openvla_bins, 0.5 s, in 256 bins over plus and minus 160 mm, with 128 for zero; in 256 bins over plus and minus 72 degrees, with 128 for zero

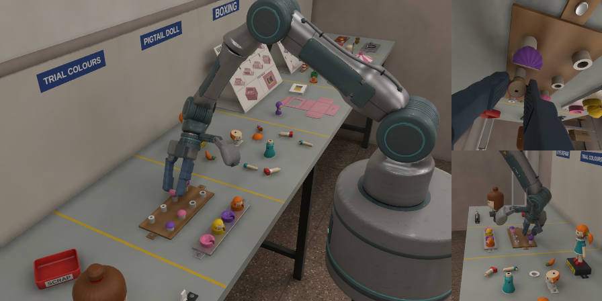R -141 122 1204, -22 97 -9, 87 16 -46, 27. Base. Camera 760, -1 -86 -51

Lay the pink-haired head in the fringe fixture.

128 116 120 128 129 128 67 128 128 128
